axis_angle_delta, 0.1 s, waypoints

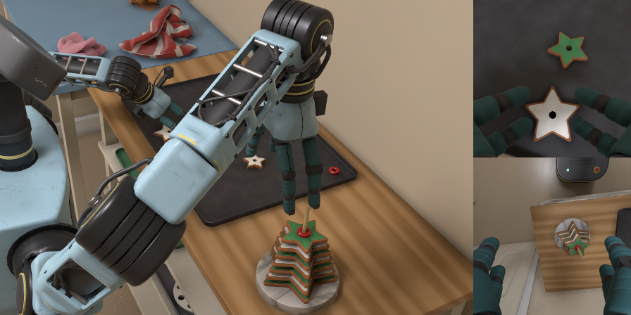R 398 -257 370, 0 0 -100, 0 100 0, 112, tips 19 -66 131, 19 66 131, -19 66 131, -19 -66 131. L 424 384 43, 56 23 -80, 39 -92 1, 41, tips 19 29 113, 19 -28 113, -19 -29 113, -19 29 113. Base. Camera 73 -852 912, 31 73 -61, 93 -37 4

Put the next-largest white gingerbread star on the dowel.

right position: 0.0 -0.1 0.0; rotation: 0.49 -0.87 -0.04 0.1
left position: 0.0 -0.1 0.0; gripper: 4.1; thumb: 0.0 0.0 0.0; index: 0.0 0.1 0.0; middle: 0.0 0.0 0.0; ring: 0.0 -0.1 0.0
base: 0.0 0.0 0.0
